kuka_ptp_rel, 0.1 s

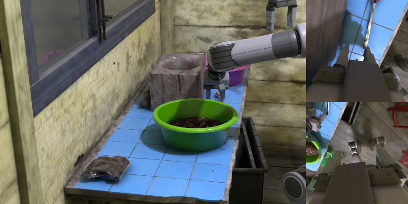R joints 113 -6 -88 70 -68 97 -102, 396 76 332, 0 0 -100, 0 -100 0, 94. L joints 71 53 -90 90 76 -56 3, 520 279 43, 28 -19 -94, -60 -80 -1, 42. Torso joints 161. Camera -940 1460 747, 80 -49 -35, -53 -85 -3

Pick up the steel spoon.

L: PTP_REL {A1 0.08, A2 -1.20, A3 0.11, A4 -0.77, A5 -0.21, A6 -0.26, A7 0.45}
